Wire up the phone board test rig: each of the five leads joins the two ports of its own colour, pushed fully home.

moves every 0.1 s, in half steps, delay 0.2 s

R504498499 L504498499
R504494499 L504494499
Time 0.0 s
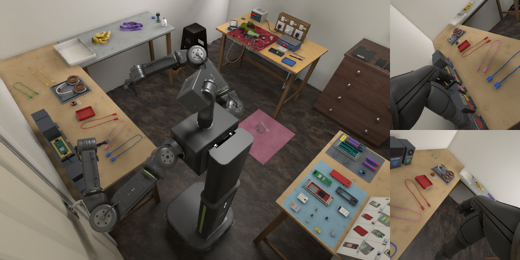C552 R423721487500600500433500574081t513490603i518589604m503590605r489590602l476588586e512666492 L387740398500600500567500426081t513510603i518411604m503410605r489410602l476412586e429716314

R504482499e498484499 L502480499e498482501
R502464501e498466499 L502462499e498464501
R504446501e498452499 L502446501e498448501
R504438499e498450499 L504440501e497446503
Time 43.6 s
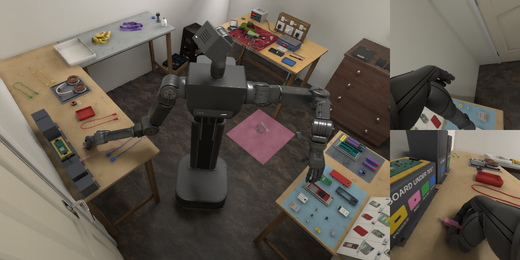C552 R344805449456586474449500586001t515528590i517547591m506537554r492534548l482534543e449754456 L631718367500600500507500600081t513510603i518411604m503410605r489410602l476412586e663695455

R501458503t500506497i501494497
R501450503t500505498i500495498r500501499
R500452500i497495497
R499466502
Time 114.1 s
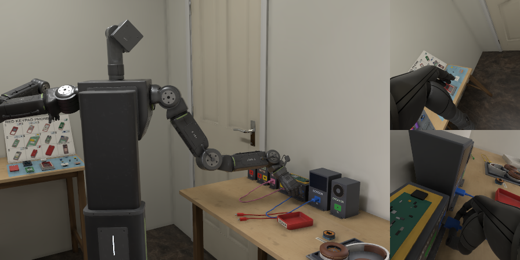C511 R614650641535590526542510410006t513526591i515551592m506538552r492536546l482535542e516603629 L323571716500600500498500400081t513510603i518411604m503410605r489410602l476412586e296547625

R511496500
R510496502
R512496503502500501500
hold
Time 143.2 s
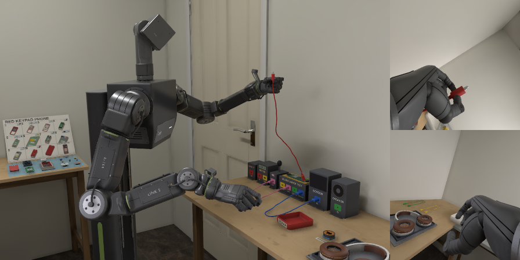C511 R543605502566575507562450439017t514518590i514560592m506537562r492534555l482533550e427607518 L580517625474468409404502526000t516471590i515453592m505463553r491464547l482465543e511567706

L484482526485500504500e490530489
Le497516492
Lt503477484i506523480m500499499l500500499
Lt502481488i505520484r500499499l500499499
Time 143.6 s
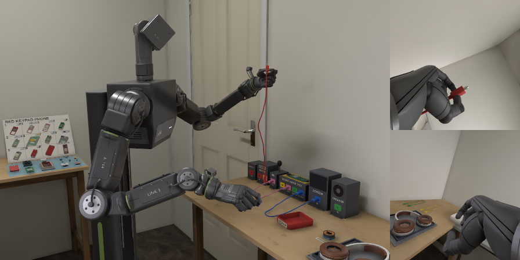C511 R543605502566575507562450439017t514518590i514560592m506537562r492534555l482533550e428607518 L576511633477455414403500525000t516471590i515453592m505463553r491464547l482465543e508573704

Lt501485491i504517488m500499498l500499499
Lt500488493i503514490m500500499
hold
L494498498
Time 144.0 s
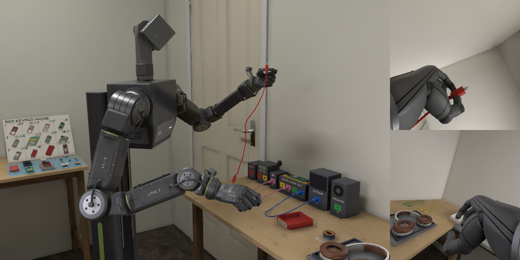C511 R543605502566575507562450439017t514518590i514560592m506537562r492534555l482533550e427607518 L576511633477454414403500525002t515472590i516453592m505462551r492463546l481464542e508573704

Lt502486493i503514491m500500501l500501501
hold
hold
hold
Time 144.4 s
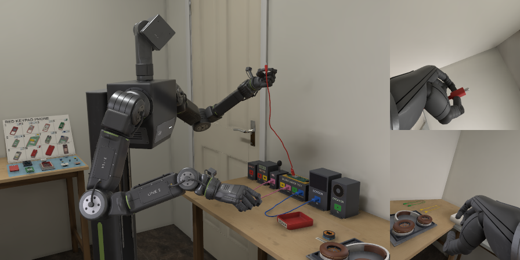C511 R543605502566575507562450439017t514518590i514560592m506537562r492534555l482533550e427607518 L576511633477454414403500525002t515472590i516454591m505462552r492463546l481465542e508573704

hold
hold
hold
hold
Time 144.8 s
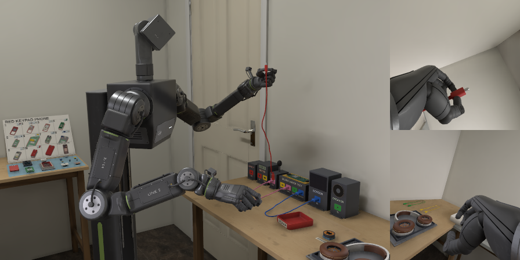C511 R543605502566575507562450439017t514518590i514560592m506537562r492534555l482533550e427607518 L576511633477454414403500525002t515472590i516454591m505462552r492463546l481465543e508573704

hold
hold
hold
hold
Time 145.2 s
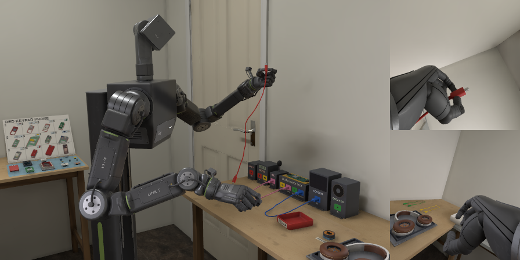C511 R543605502566575507562450439017t514518590i514560592m506537562r492534555l482533550e427607518 L576511633477454414403500525002t515472590i516454591m505462552r492463546l481465543e508573704

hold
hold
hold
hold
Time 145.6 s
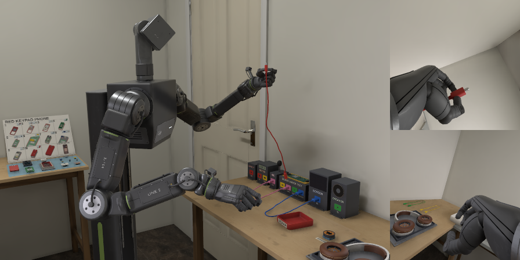C511 R543605502566575507562450439017t514518590i514560592m506537562r492534555l482533550e427607518 L576511633477454414403500525002t515472590i516454591m505462552r492463546l481465543e508573704

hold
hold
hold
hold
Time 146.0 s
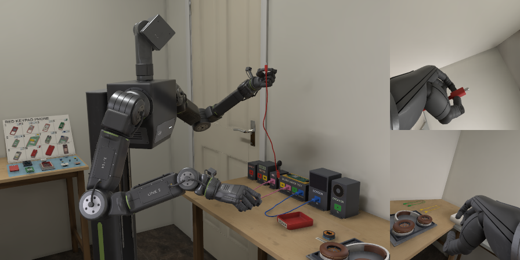C511 R543605502566575507562450439017t514518590i514560592m506537562r492534555l482533550e427607518 L576511633477454414403500525002t515472590i516454591m505462552r492463546l481465543e508573704

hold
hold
B500500499
B498500492
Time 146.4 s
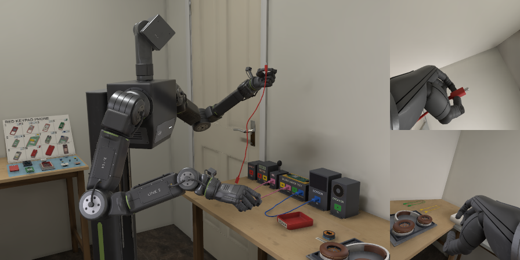C511 R543605502566575507562450439017t514518590i514560592m506537562r492534555l482533550e427607518 L576511633477454414403500525002t515472590i516454591m505462552r492463546l481465543e508573704

B495499480
B492499465
B490499452
B487498441
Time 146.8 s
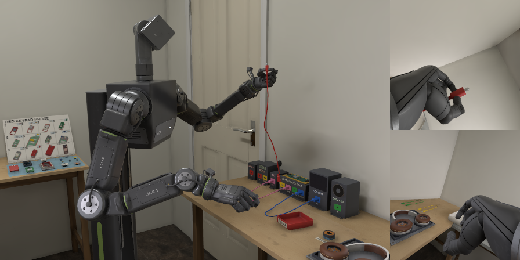C511 R538605499566575504560450437017t514518590i514560592m506537562r492534555l482533550e421607519 L577511628474454415404500529002t515472590i516454591m505462552r492463546l481465543e512573701

B485498433
B484498428
B484499426
B484498427
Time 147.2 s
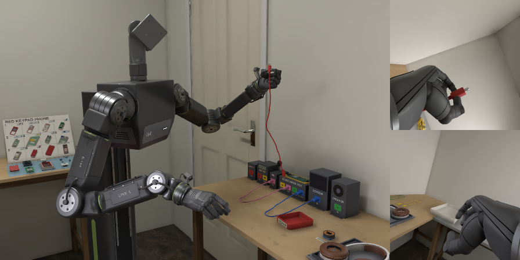C511 R513605484566575492547450427017t514518590i514560592m506537562r492534555l482533550e400607526 L574511604459454421411500546002t515472590i516454591m505462552r492463546l481465543e524573687

B485498432
B487498439
B489499448
B491499460
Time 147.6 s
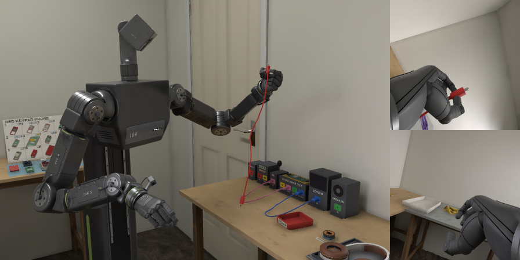C511 R477605473563575477529450418017t514518590i514560592m506537562r492534555l482533550e380607538 L564510576442454433424500565002t515472590i516454591m505462552r492463546l481465543e534573670

B494499474
B497500489
hold
hold
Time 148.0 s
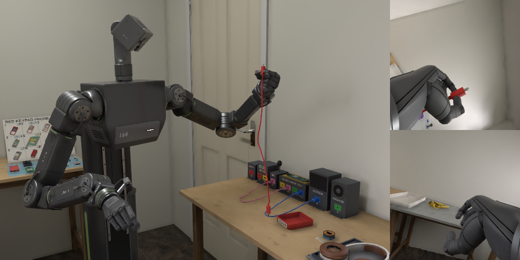C511 R463605471560575472522450416017t514518590i514560592m506537562r492534555l482533550e372607544 L559510566436454438430500572002t515472590i516454591m505462552r492463546l481465543e537573663

hold
hold
hold
hold
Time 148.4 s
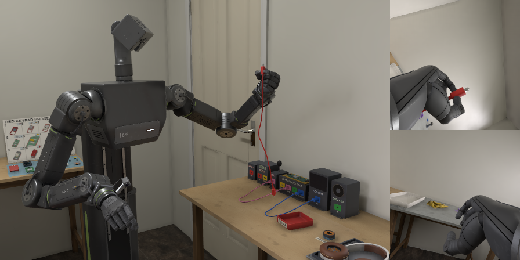C511 R464605472560575472522450416017t514518590i514560592m506537562r492534555l482533550e373607544 L559511566436454438430500571002t515472590i516454591m505462552r492463546l481465543e537573663

hold
hold
E509500
E533500
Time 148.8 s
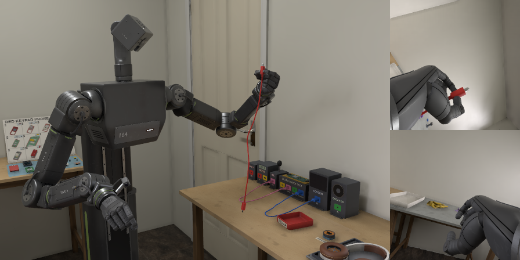C511 R464605472560575472522450416017t514518590i514560592m506537562r492534555l482533550e373607544 L559511566436454438430500571002t515472590i516454591m505462552r492463546l481465543e537573663

E564500
E590500
E598500
E584500
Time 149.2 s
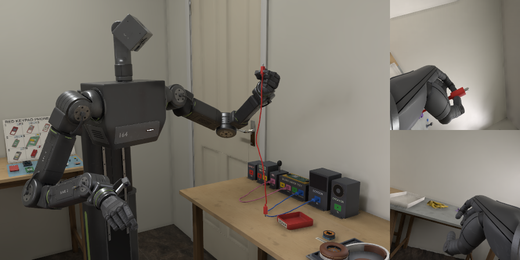C511 R464605472560575472522450416017t514518590i514560592m506537562r492534555l482533550e373607544 L559511566436454438430500571002t515472590i516454591m505462552r492463546l481465543e537573663

E553500
hold
hold
hold
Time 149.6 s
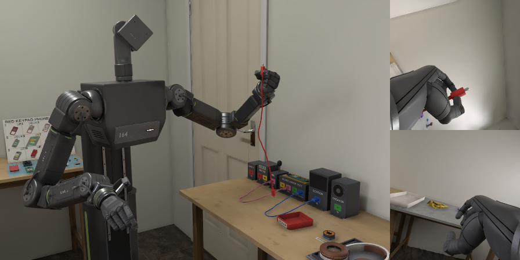C511 R464605472560575472522450416017t514518590i514560592m506537562r492534555l482533550e373607544 L559511566436454438430500571002t515472590i516454591m505462552r492463546l481465543e537573663

hold
hold
hold
hold
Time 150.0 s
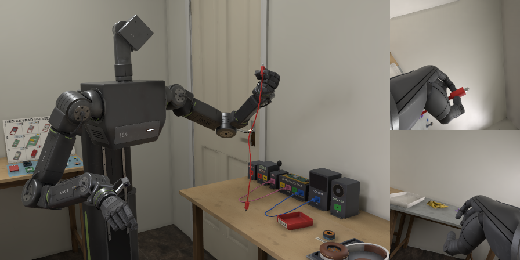C511 R464605472560575472522450416017t514518590i514560592m506537562r492534555l482533550e373607544 L559511566436454438430500571002t515472590i516454591m505462552r492463546l481465543e537573663

hold
hold
hold
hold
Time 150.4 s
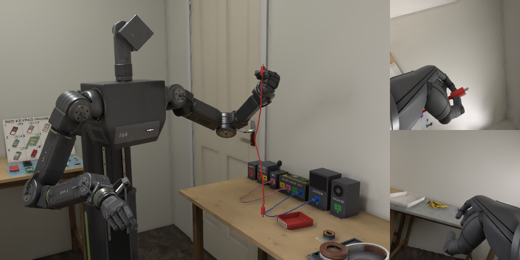C511 R464605472560575472522450416017t514518590i514560592m506537562r492534555l482533550e373607544 L559511566436454438430500571002t515472590i516454591m505462552r492463546l481465543e537573663

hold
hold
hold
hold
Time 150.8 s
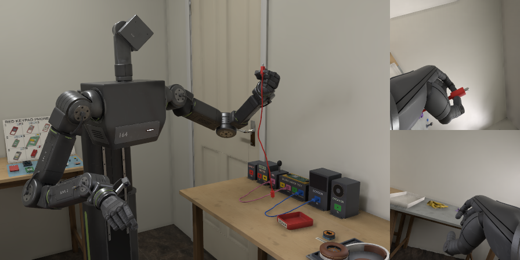C511 R464605472560575472522450416017t514518590i514560592m506537562r492534555l482533550e373607544 L559511566436454438430500571002t515472590i516454591m505462552r492463546l481465543e537573663

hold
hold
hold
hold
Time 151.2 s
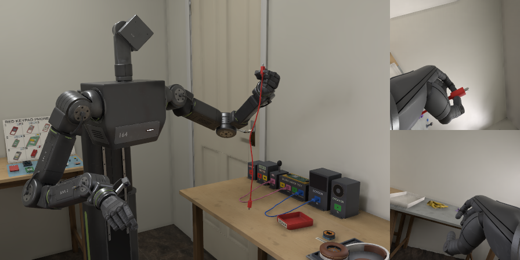C511 R464605472560575472522450416017t514518590i514560592m506537562r492534555l482533550e373607544 L559511566436454438430500571002t515472590i516454591m505462552r492463546l481465543e537573663

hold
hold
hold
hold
